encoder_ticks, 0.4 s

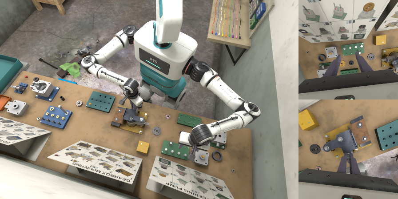R joints 82 14 -82 111 85 -98 107, 343 -2 112, 0 0 -100, -20 -98 0, 11. L joints 96 76 -79 107 97 -106 53, 400 400 212, 0 0 -100, 35 -94 0, 60. Torso joints 396. Base. Camera 674 333 1090, -39 -26 -88, -59 81 2
2980,2211,1114,3308,3013,928,3267,11,3146,2907,1151,3260,3148,841,2646,60,396,0,0,2048

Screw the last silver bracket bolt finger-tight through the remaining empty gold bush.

2979,2214,1114,3314,3007,932,3280,23,3146,2907,1151,3259,3148,841,2645,60,396,0,0,2048
